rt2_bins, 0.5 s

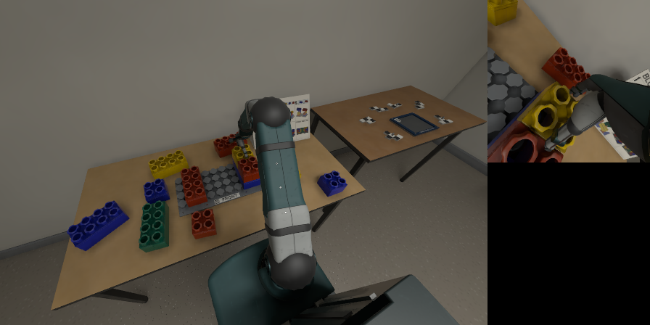R 657 -144 155, -22 -8 -97, 97 -7 -21, 96, tips 16 -13 123, 21 104 125, 4 107 125. Base. Camera 12 141 856, 60 -27 -75, -41 -91 0

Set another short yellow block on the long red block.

0 92 108 167 140 123 88 0 128 128 128 128 128 128 128 128 128 128 128 128
